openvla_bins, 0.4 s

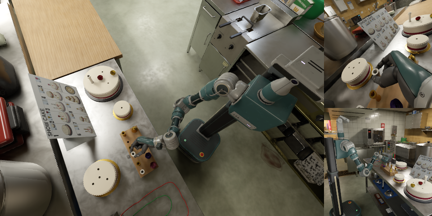R -155 245 813, -63 76 19, -72 -66 22, 8, tips 15 29 124, 16 60 125, 6 44 69, -9 40 61, -21 40 55. Base. Camera 1822, 8 -40 -91

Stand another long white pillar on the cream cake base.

132 86 90 127 133 139 0 128 128 128 128 128 128 128 128 126 127 129 127 127 129 126 128 128 128
